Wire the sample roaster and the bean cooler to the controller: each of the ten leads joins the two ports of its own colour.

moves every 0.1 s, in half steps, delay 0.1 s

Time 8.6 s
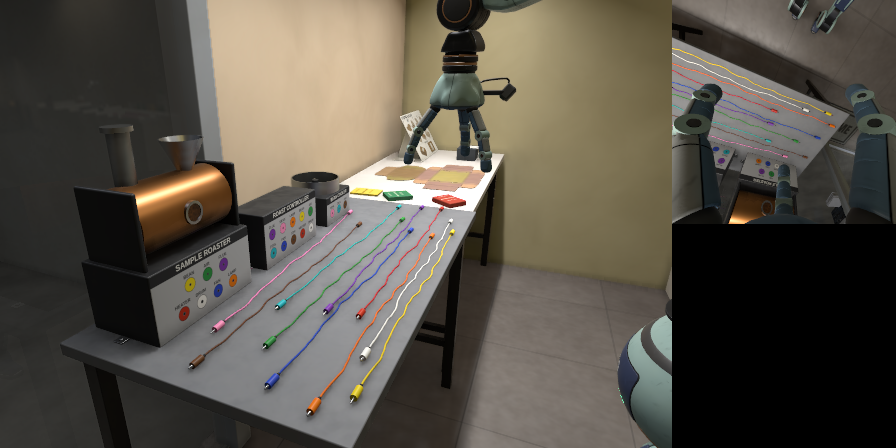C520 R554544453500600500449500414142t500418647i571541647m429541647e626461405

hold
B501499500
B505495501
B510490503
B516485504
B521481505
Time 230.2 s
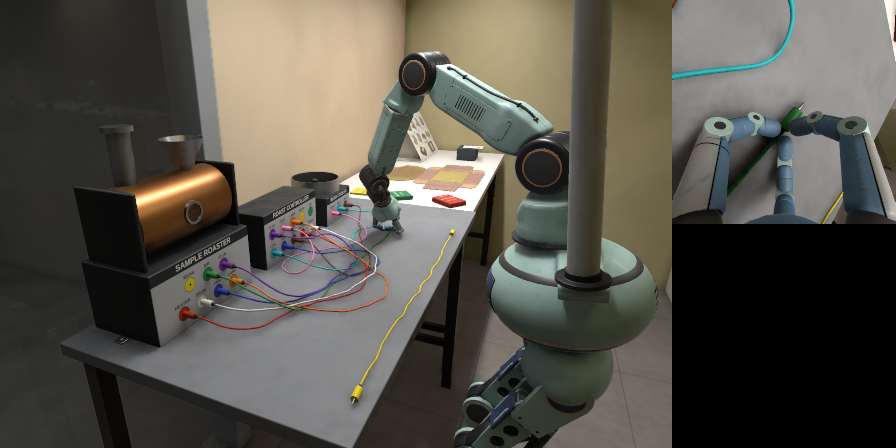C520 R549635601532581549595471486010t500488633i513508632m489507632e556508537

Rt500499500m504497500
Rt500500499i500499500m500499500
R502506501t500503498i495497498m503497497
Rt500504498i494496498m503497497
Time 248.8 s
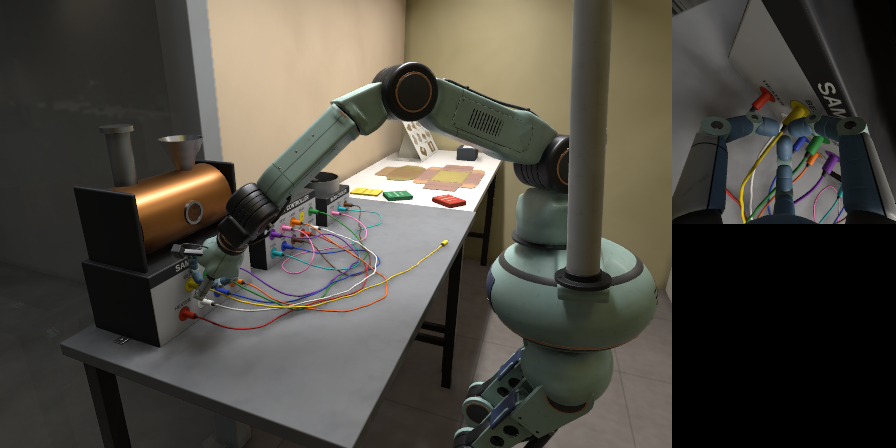C520 R429613456446578531510469595017t500483633i514508632m486508632e532515459

hold
Rm500500501
hold
R503496499
R514482493
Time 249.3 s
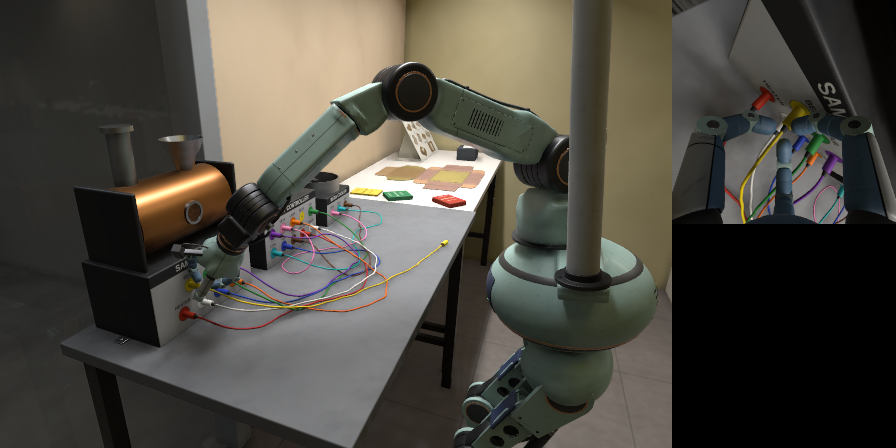C520 R429613456446578531510469595020t500482633i515509633m484509633e532515460

R529464488500504500500
R550448492498514499500
R569442499498524499500
R585450519499530497500
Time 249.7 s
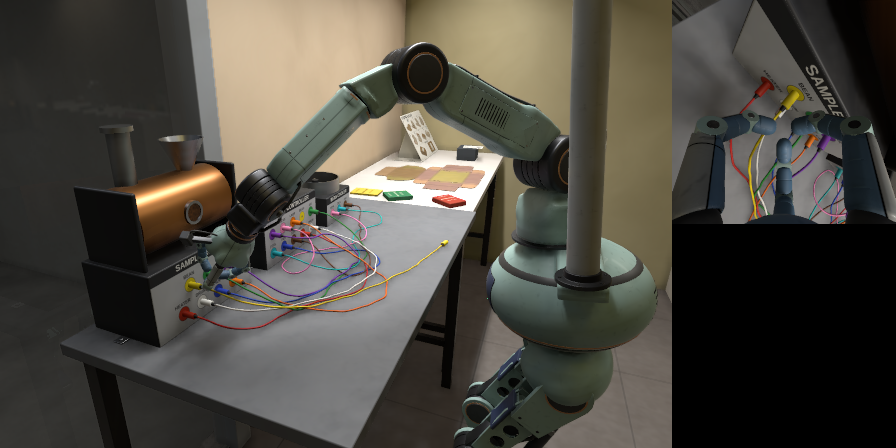C520 R439603455449578536519470593020t500482633i515509633m484509633e538503459

R592466538499532497500
R593480551499532497500
R594488558501532498500
R591496561498532499500
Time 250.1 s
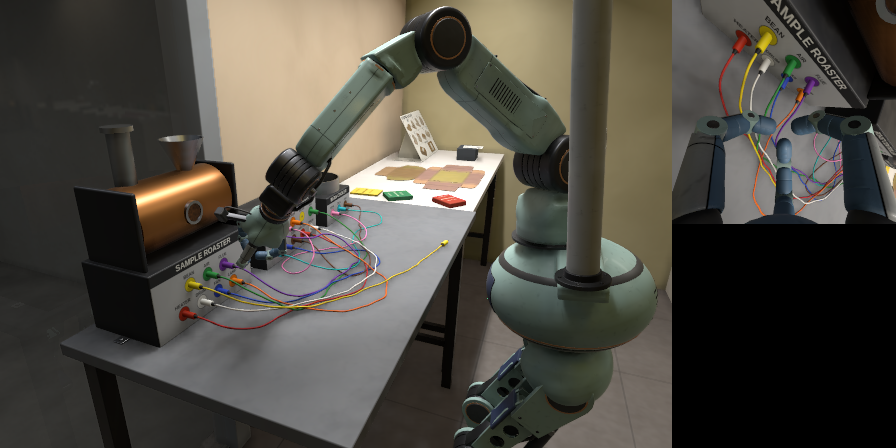C520 R459597465458578546539470587020t500482633i515509633m484509633e547491462

R590502563498534499500
R589504565499534497500
R589506565499532497500
R588510566499532497500
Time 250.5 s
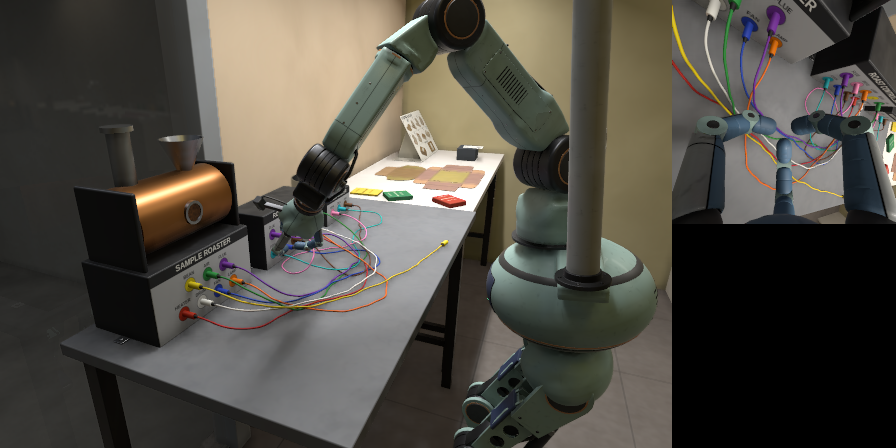C520 R479597478470579553558471576020t500482633i515509633m484509633e553484467

R587510568499534497500
R585510567501534498500
R585512567500532500500
R585514567498532499500
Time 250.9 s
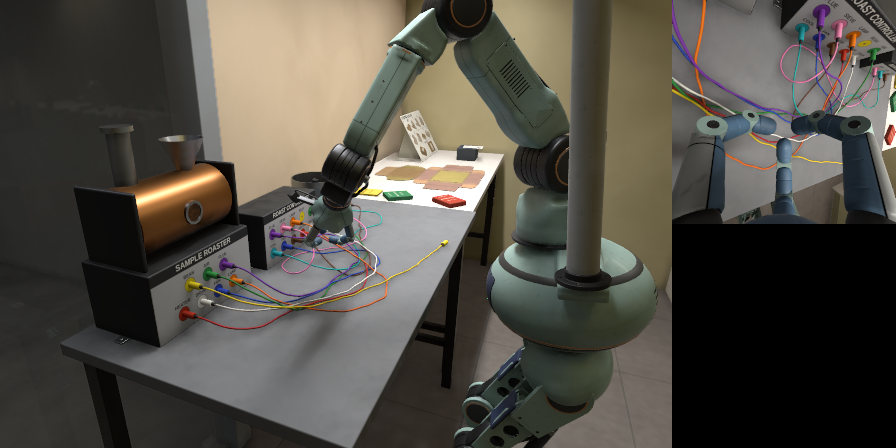C520 R498600493483579559575471560020t500482633i515509633m484509633e557479473

R587514568499532497500
R584516569499532497500
R583516567498532499500
R583516567498532499500
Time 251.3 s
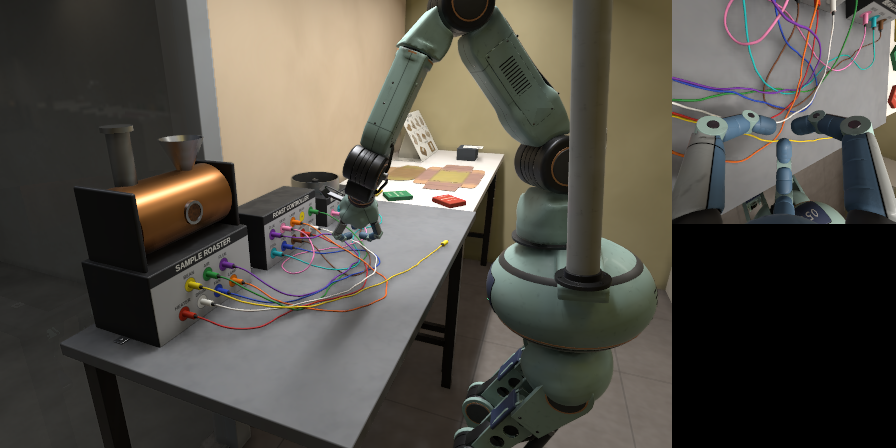C520 R514602506496580560585471544020t500482633i515509633m484509633e560477478

R583518567501532498500
R583518567501532498500
R582518569498532499500
R582518569498530499500
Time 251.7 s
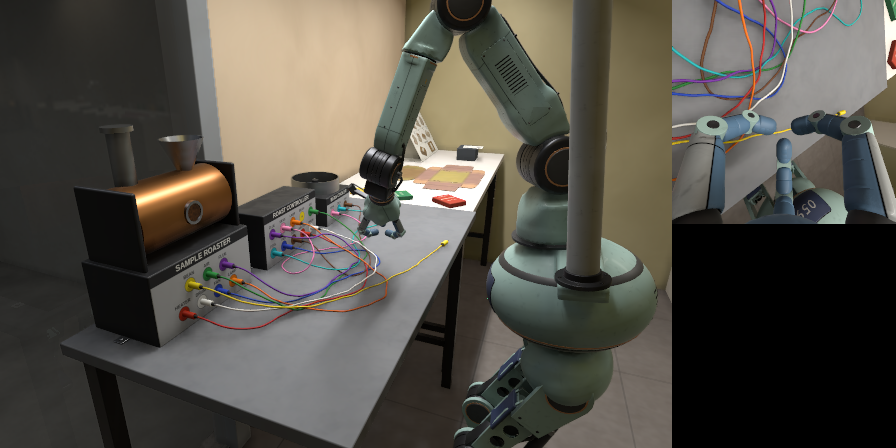C520 R532606521511580559593471522020t500482633i515509633m484509633e561476485

R583520567500530500500
R583522567501532498500
R580524568501532498500
R580524568498530499500
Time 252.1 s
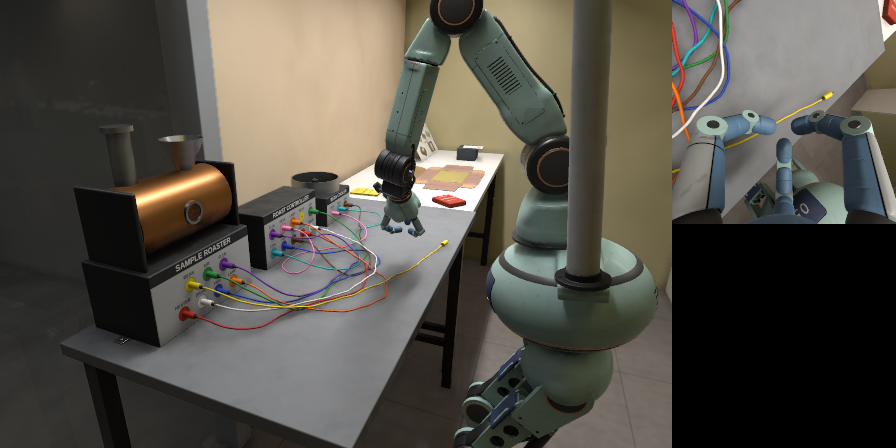C520 R553611538526581553596471498020t500482633i515509633m484509633e562477498

R580526568498530499500
R580528568500532500500
R573530564500530500500
R556530550500524500500
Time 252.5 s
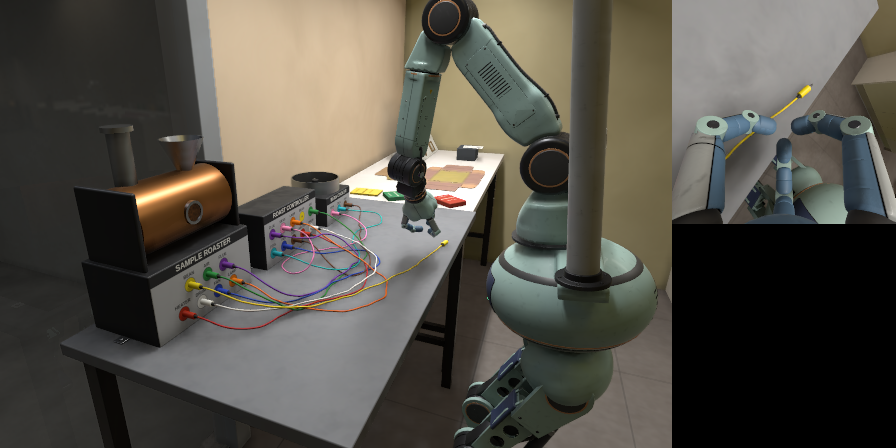C520 R570618552537581545593471476020t500482633i515509633m484509633e563481512

R538528537501516498500
R523520520501510498500
R509510508
hold
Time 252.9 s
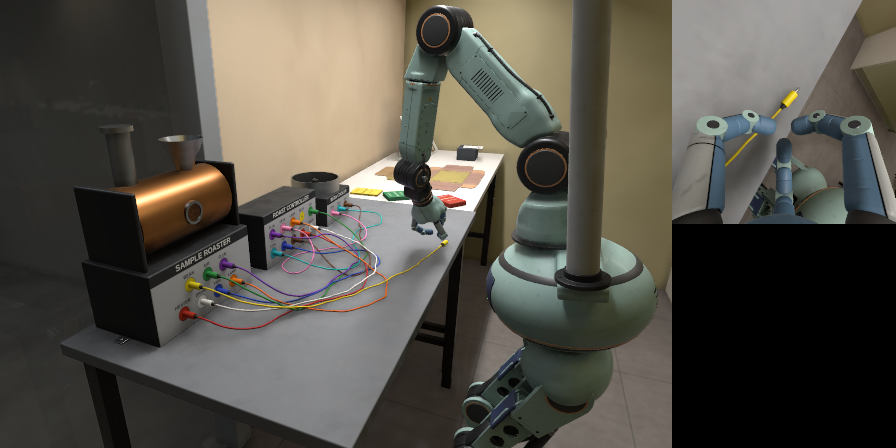C520 R576622558541581542590470468020t500482633i515509633m484509633e563485519

hold
hold
R517522518500502500500
R533544533500504500500
R533552533
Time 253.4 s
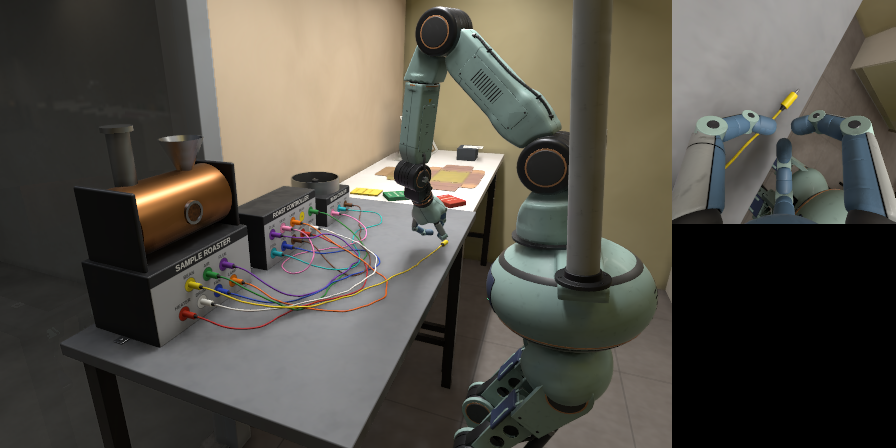C520 R578625560542581541590470467020t500482633i515509633m484509633e562490524

R522546521
R511534509
R505522503t500505500i496498500m505497500
R502512501
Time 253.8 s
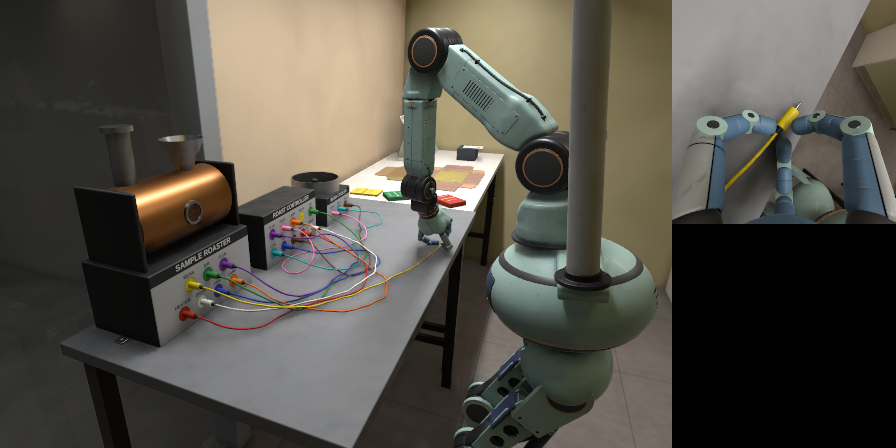C520 R582634564542581541590470467019t500482633i515509633m485509633e560497530

R500508500t500505500i496498500m504497500
Rt500504500i499500500m504497500
R500508500t500499500i499500500m504497500
Rt500499500i499500500m504497500
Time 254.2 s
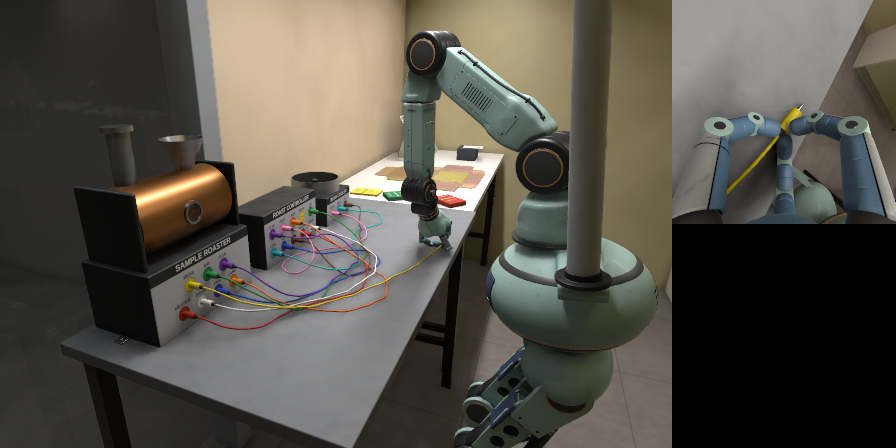C520 R582635564542581541590471467010t500488633i514508633m491506633e559497530

R503508499t500502499i497498499m502498498
Rt500504498i494497497m503497496
hold
R502504501
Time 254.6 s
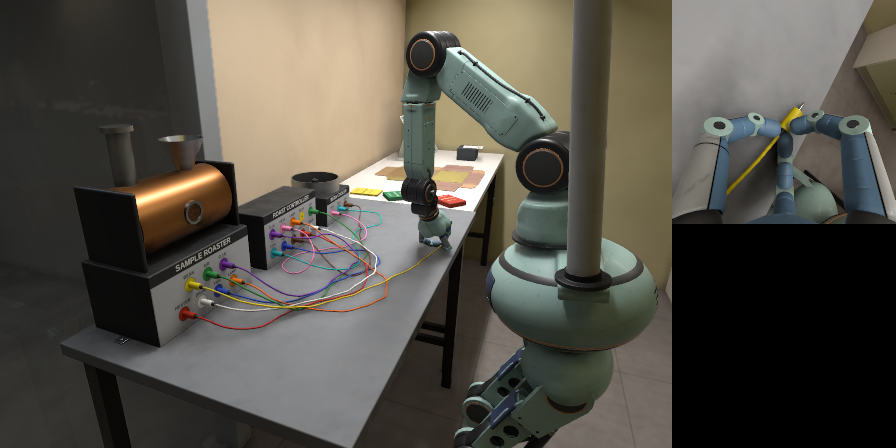C520 R582635564541581542590471467009t500488632i514507631m492506632e559497531

R499486502502500501500
R492464505504496505500
R478450508505484510500i497499500m504497497
R466448512506474513500t500503498i497499499m505496496
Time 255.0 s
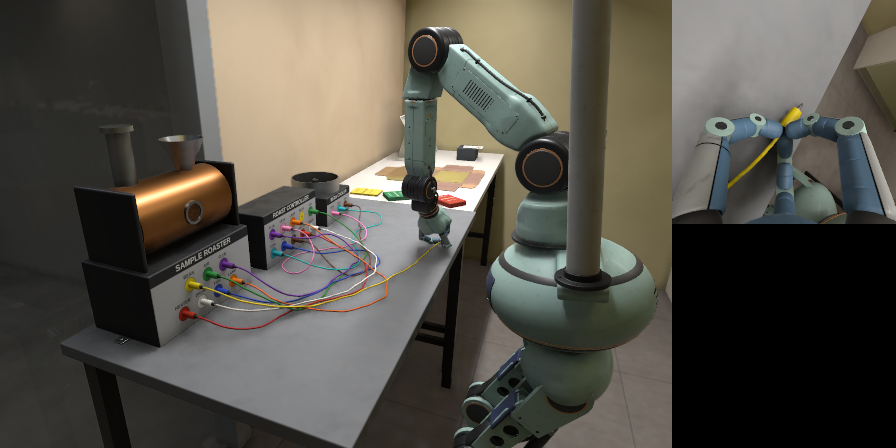C520 R581630565538581544591474469005t500489632i509505630m492506632e563491527

R455452514506468513500t500504498
R450458515504466512500m505495496
R444462516504464512500i499499500
R441464514503464514500t500504498m506495496
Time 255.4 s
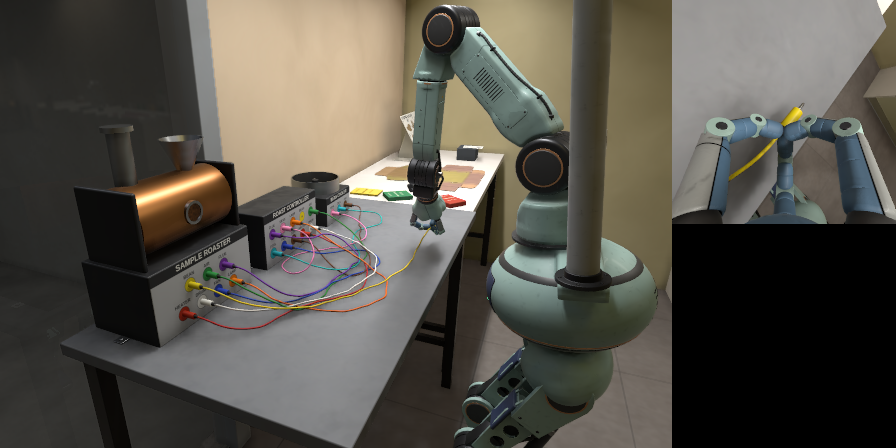C520 R570620569518582554598484491003t500490632i507504629m493506632e569482520

R439468513502464511500i498499499
R436470511502462511500
R434474510503462509500
R434476507503462509500t500505497i497499499m507494494
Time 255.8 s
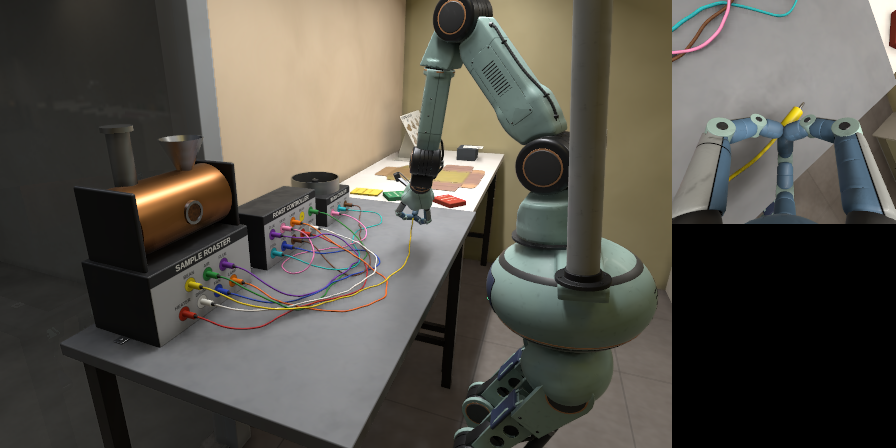C520 R556613571496582557598493518002t500490632i507504629m493506633e573477516

R431478503503462507500i498499499m506495495
R432478502501462506500i497499499m507494494
R433480497502462504500t500506496i497498498m508493493
R431482496502462504500t500507496i496498498m509493493
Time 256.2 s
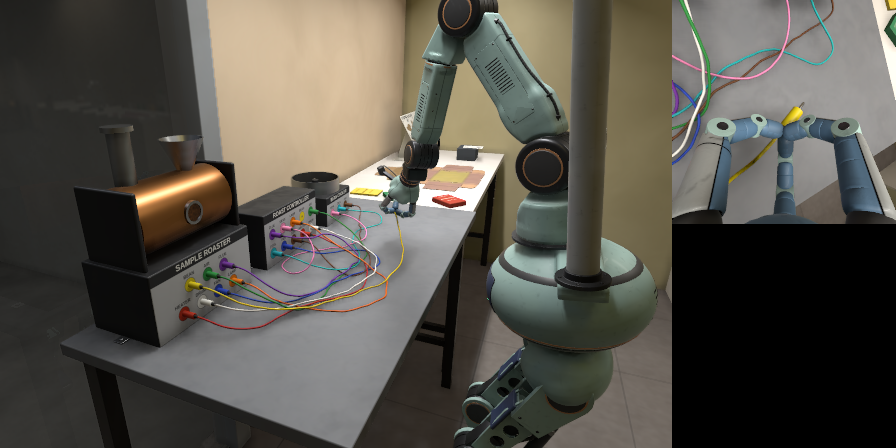C520 R540608572476580555589496545002t500490632i507503629m493506633e574476514

R432484492503462502500
R433486490504462500500
R435490487506462499500i495498497
R434492484505462496500t500506496i497499498m508493493
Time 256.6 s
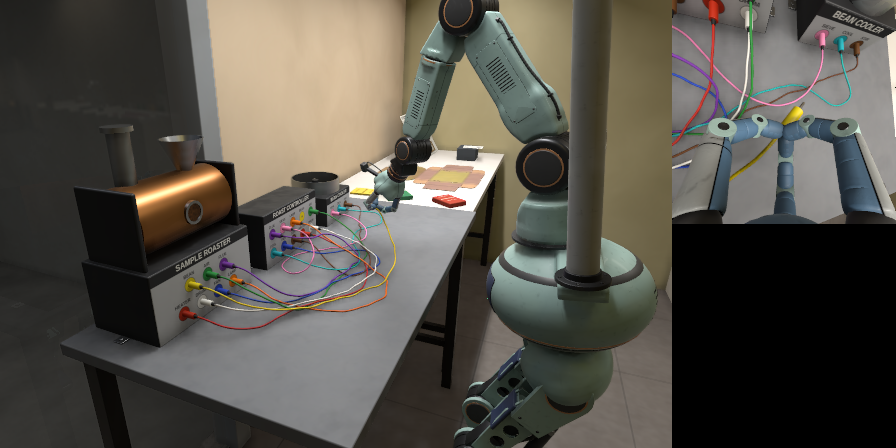C520 R525605569461579548573495568001t500491632i506503629m493506633e573476514

R434494484505462496500t500505497i498499499m507494495
R434496484508462495500m507493494
R434502484509462494500t500506496i497498498m508493493
R433506486509464494500t500505497i498499499m507494495
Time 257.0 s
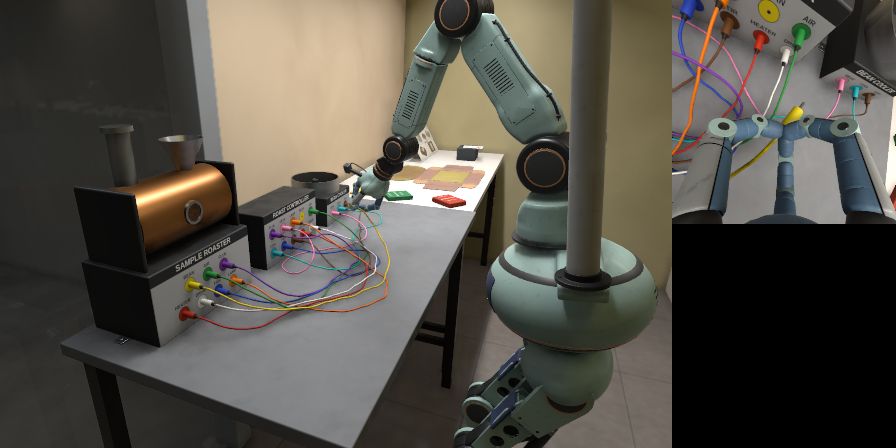C520 R510604566452578540551488585001t500491632i507503630m493506633e570478514

R434514488510464492500
R433518493511464490500
R435524501513466491500
R439530506513468491500
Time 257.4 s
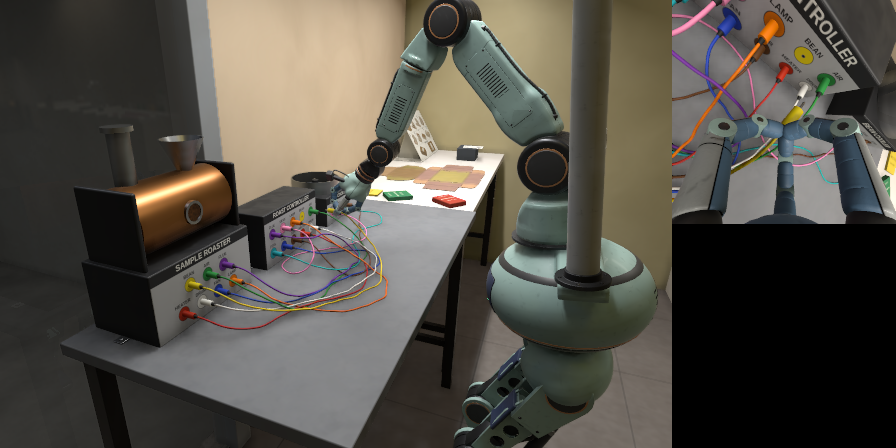C520 R496608563448579532526478594001t500491633i507503630m493506634e563484516

R451526509512474493500
R466518509510480495500t500506496i497499498m508493493
R481510507507490497500m507493494
R491502506503496499500
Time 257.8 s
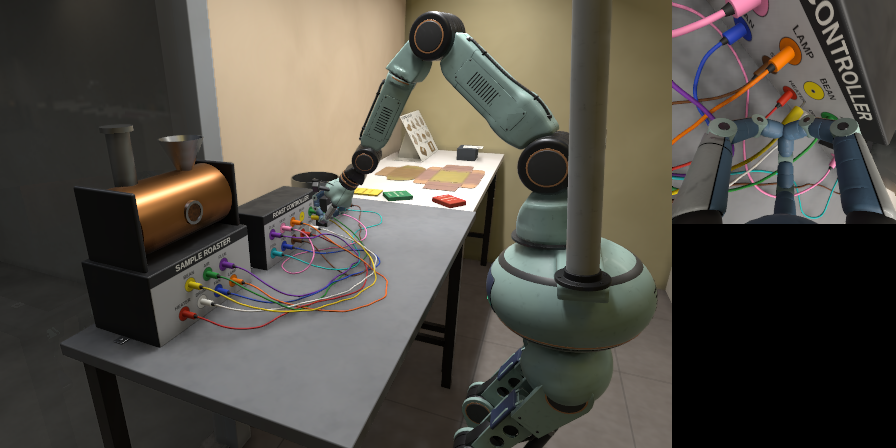C520 R486613565446579529507470595001t500491633i507503630m493506634e558489518

R496500502
R499500502
hold
hold
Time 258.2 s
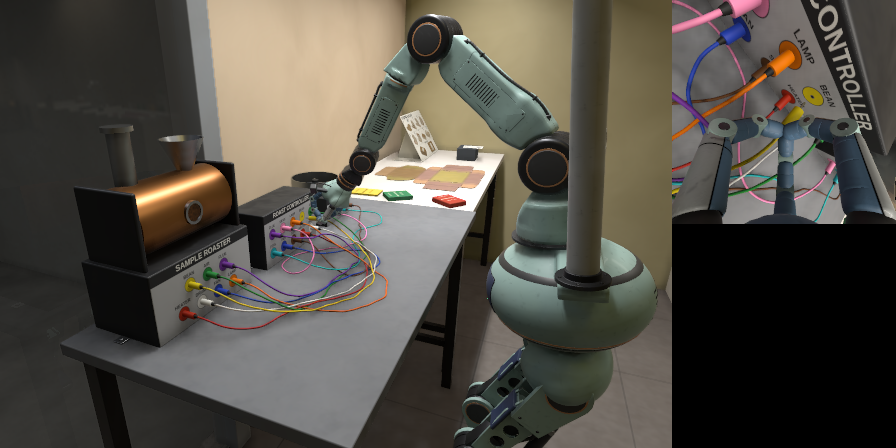C520 R486613565446579529507469595001t500491633i507503630m493506634e558490518

R500500500
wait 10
R489498502501506503500
R481498507501508506500
R481500507502506504500
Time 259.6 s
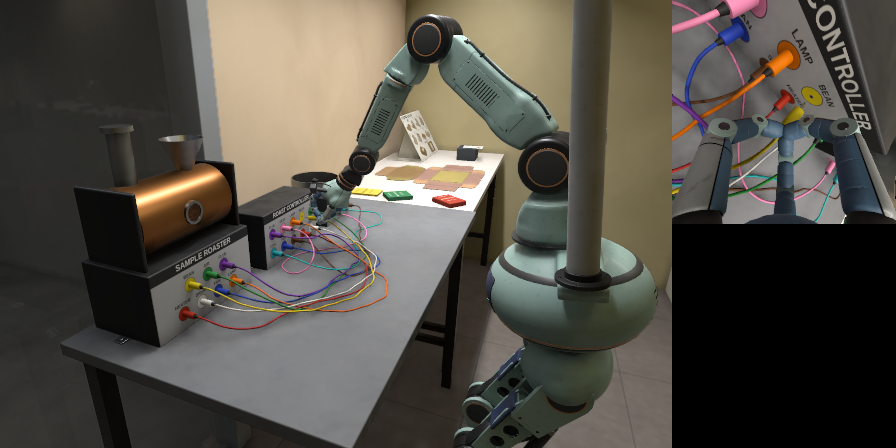C520 R484613566446578531510469595001t500491633i507503630m493506634e557490518

R485500505
R484498506
R482498510
R475500513i496499498m508493493
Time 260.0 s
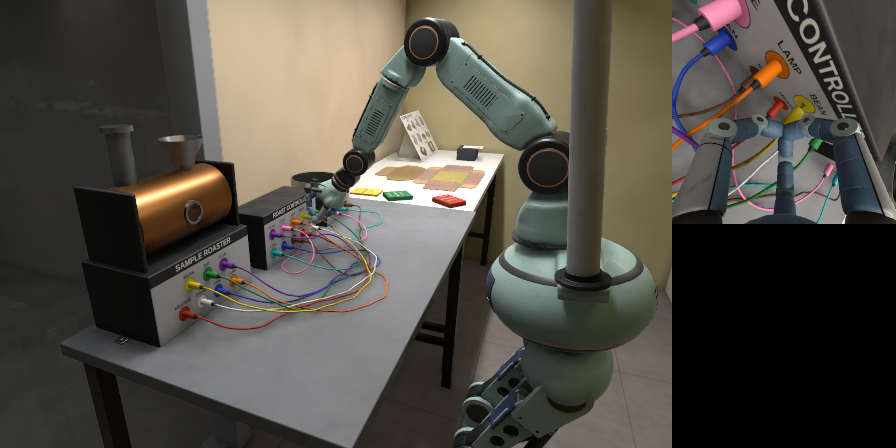C520 R481612567446577533512468594001t500491633i507503630m493506634e555492518

R474500512t500507495i495498497m509493492
R472498513m510492491
Rm510492492
R490498505t500508496
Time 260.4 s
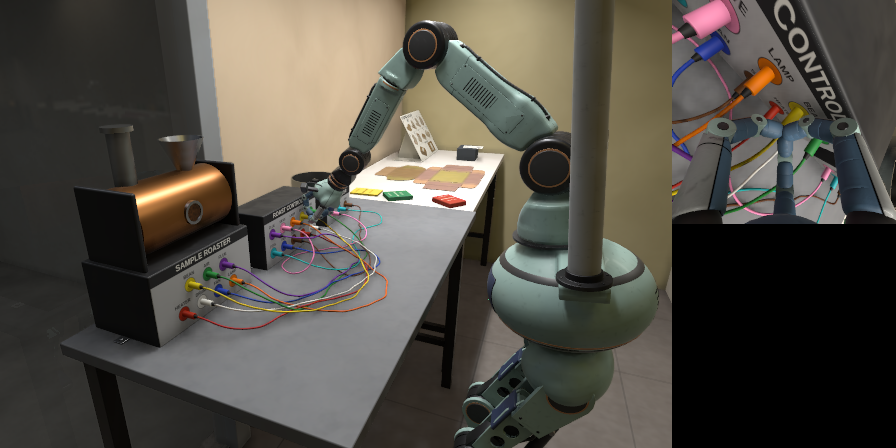C520 R479613568446578532511469594001t500490632i506503629m493505633e555493519

R497498501
R503500499
R504500498
hold
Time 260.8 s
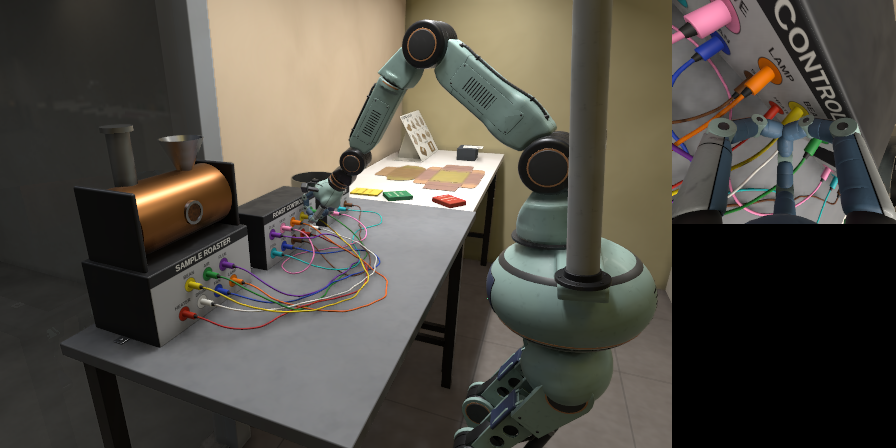C520 R479613568445577533511468594001t500491633i506503630m493506634e555492519

Rt500506497i497499499m507493494
hold
Ri497499498
Rm508493494
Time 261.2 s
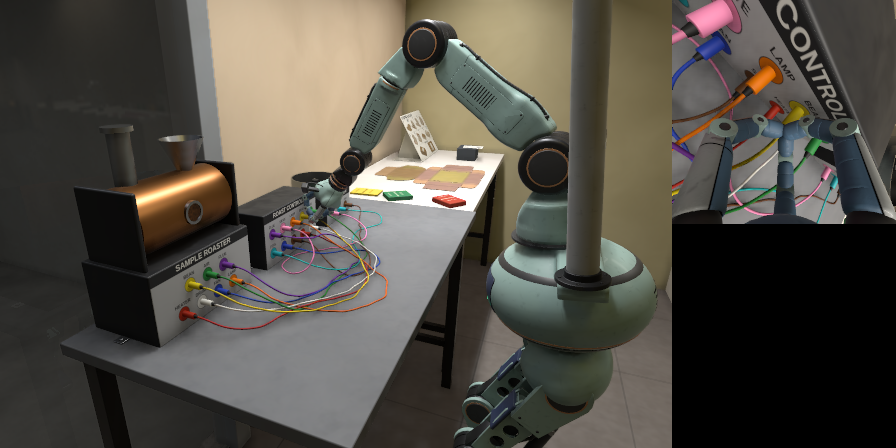C520 R480613568445577533512468594001t500491633i507503630m493506634e555492518

Rt500502497i500500499m504495495
Rt500496498i505503501m497499497
Rt500491499i508505502m492502498
R503498499t500491500i508505502m491503499
Ri506504502
R500500500m497502501
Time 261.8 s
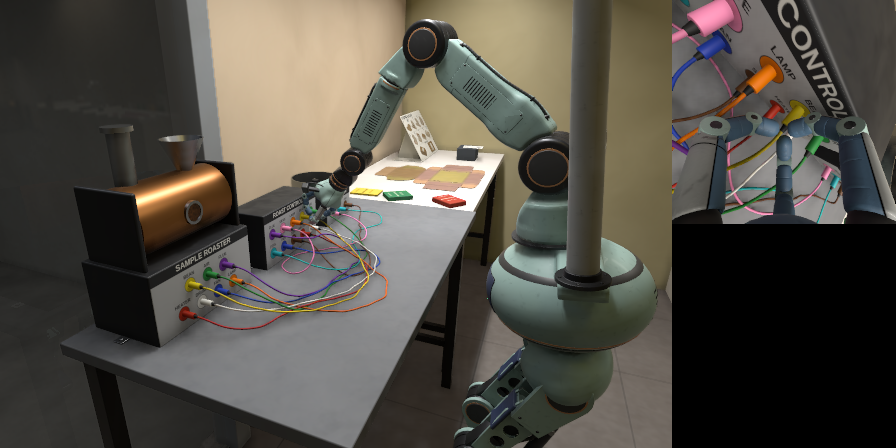C520 R480612568445577533512468594017t500483632i514508632m486508632e555492518

Ri501501500
hold
Rt500501500
R501498498
R509488494
R519474489t500494500i505503500m494503500
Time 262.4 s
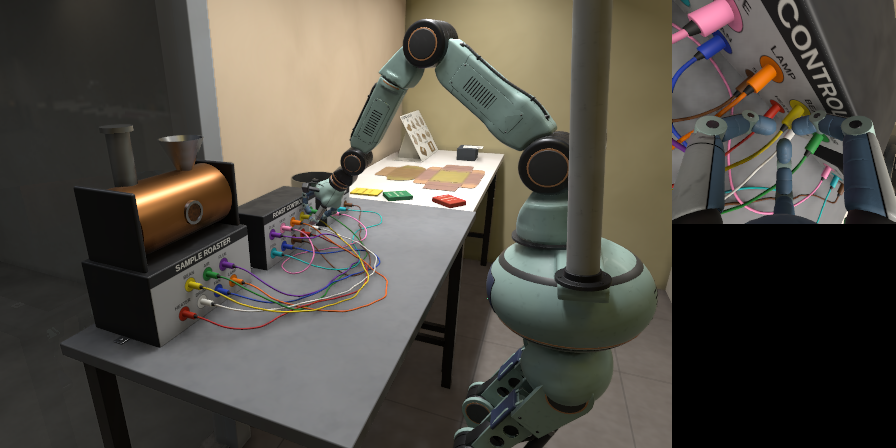C520 R480612567445577533512468594020t500482632i516509632m485509633e556491518

R532456483t500485501i513507501m487507501
R543444478
R553436472t500492501i508505501
R559434471
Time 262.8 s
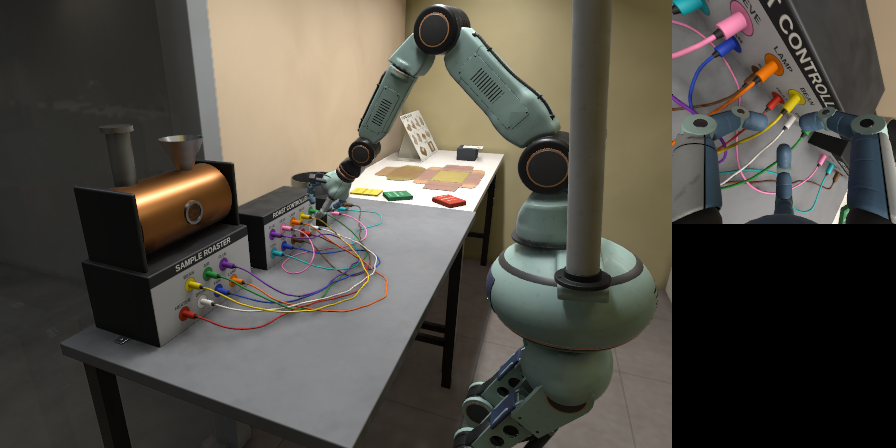C520 R486604564445577533512468594043t500470633i525514633m475515633e562484514

R561432472
R559434474
R558436476
R556444476
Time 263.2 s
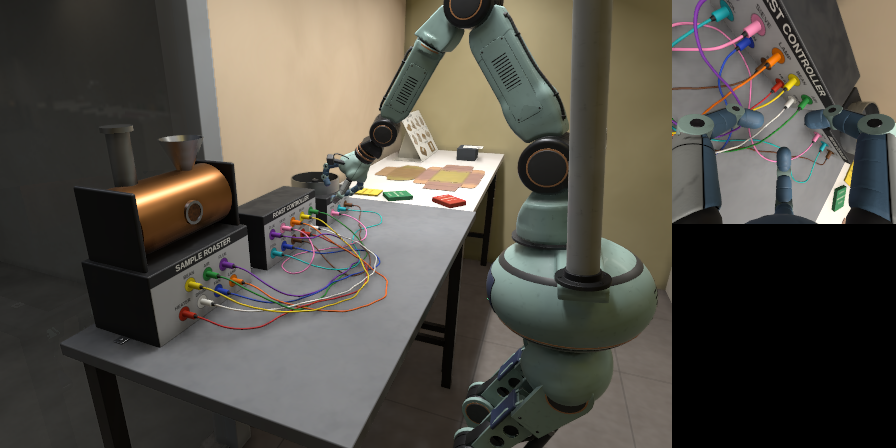C520 R501587558445577533512468594049t500467634i528517633m472516634e580469503

R542458482
R529470488
R516486494
hold
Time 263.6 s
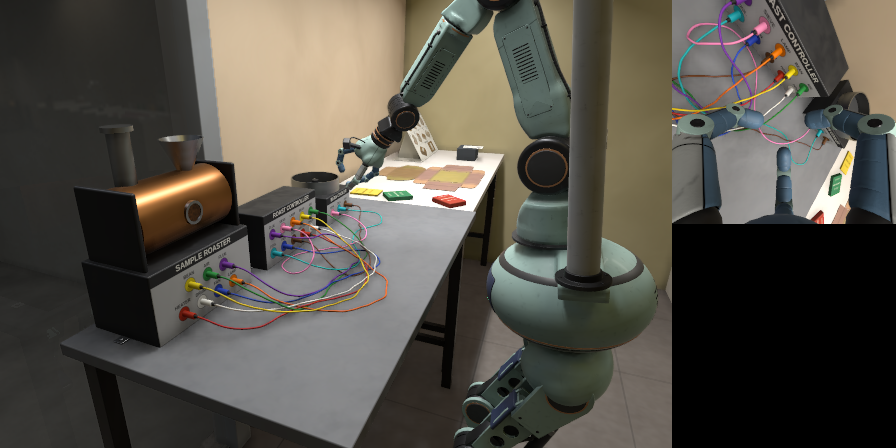C520 R509579554445577532511469594049t500467634i528517633m472516634e589464497

hold
R497500501
hold
hold
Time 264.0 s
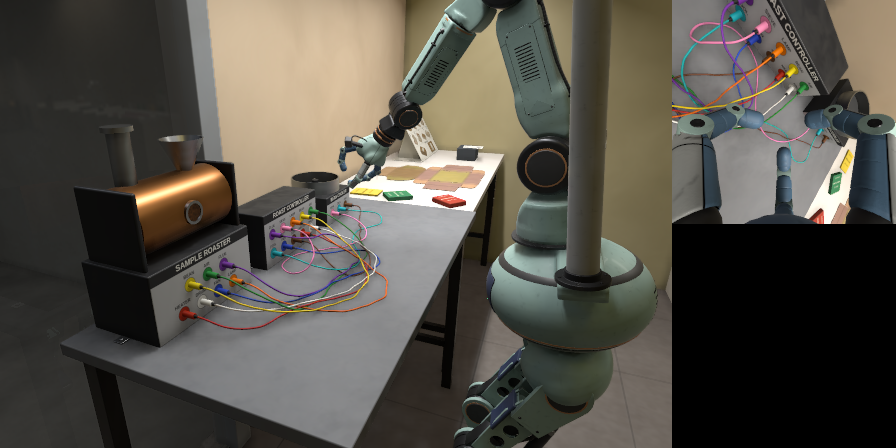C520 R509579554445577532511469594049t500467634i528517633m472516634e589464497

hold
hold
hold
hold
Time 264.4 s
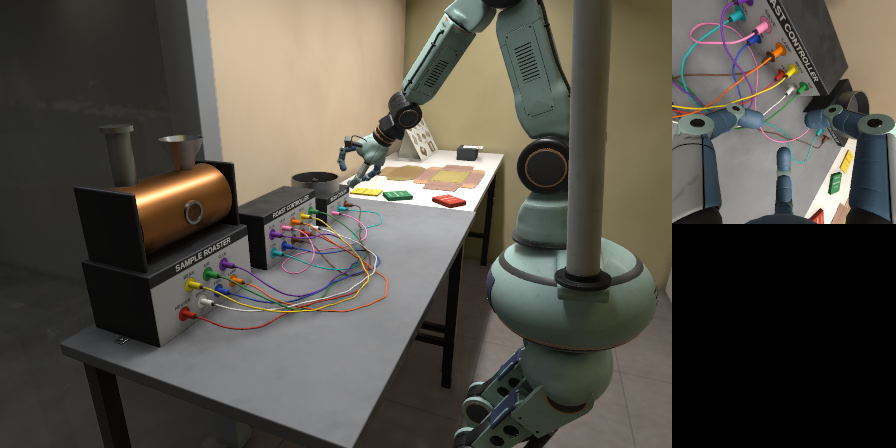C520 R509579554445577532511469594049t500467634i528517633m472516634e589464497

hold
hold
hold
hold
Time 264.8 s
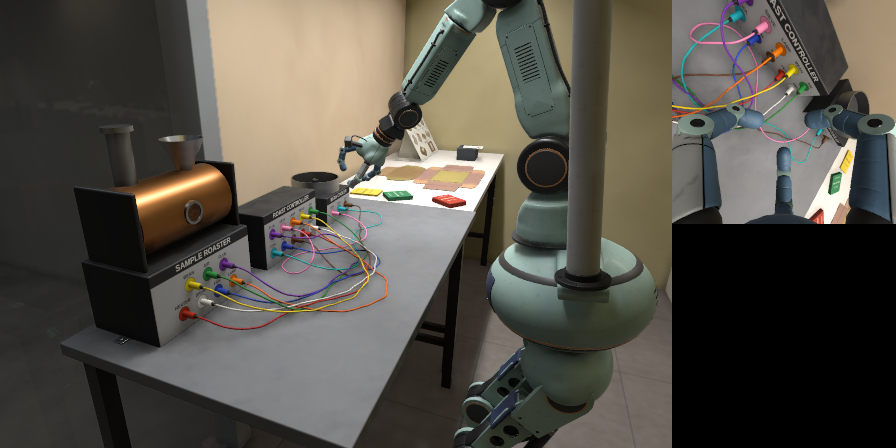C520 R509579554445577532511469594049t500467634i528517633m472516634e589464497

done
